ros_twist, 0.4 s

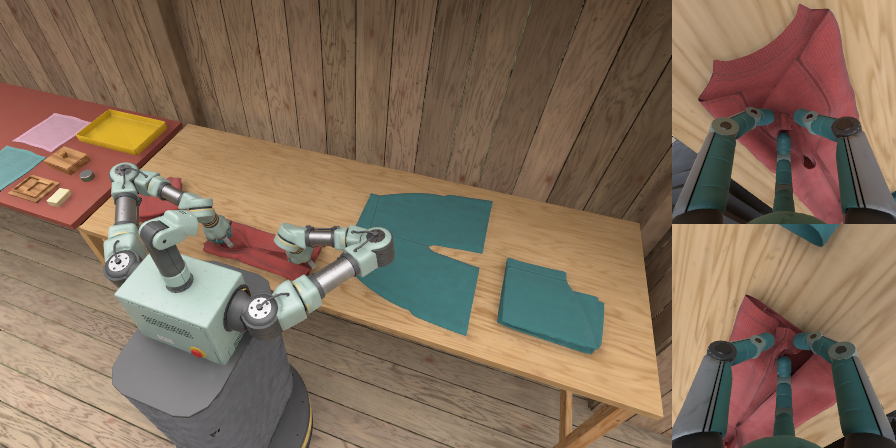R 418 -154 28, 38 0 -92, -92 1 -38, 26, tips 0 -22 147, 18 11 147, -18 11 147. L 394 162 36, 27 0 -96, 96 0 27, 27, tips 0 22 147, 19 -11 147, -19 -11 147. Base. Camera -402 -613 1226, 62 26 -74, 35 -93 -3

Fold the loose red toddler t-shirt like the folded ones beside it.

right_twist: {linear: {x: -0.014, y: 0.004, z: 0.041}, angular: {x: 0.00, y: 0.19, z: 0.00}}
right_gripper: {position: 0.029}
right_thumb: {thumb_x: 0.000, thumb_y: 0.000, thumb_z: 0.000}
right_index: {index_x: 0.000, index_y: 0.000, index_z: 0.000}
right_middle: {middle_x: 0.000, middle_y: 0.000, middle_z: 0.000}
left_twist: {linear: {x: -0.016, y: 0.004, z: 0.039}, angular: {x: -0.01, y: 0.14, z: 0.00}}
left_gripper: {position: 0.029}
left_thumb: {thumb_x: 0.000, thumb_y: 0.003, thumb_z: -0.001}
left_index: {index_x: 0.000, index_y: 0.000, index_z: 0.000}
left_middle: {middle_x: 0.003, middle_y: 0.002, middle_z: -0.001}
cmd_vel: {linear: {x: 0.000, y: 0.000}, angular: {z: 0.000}}
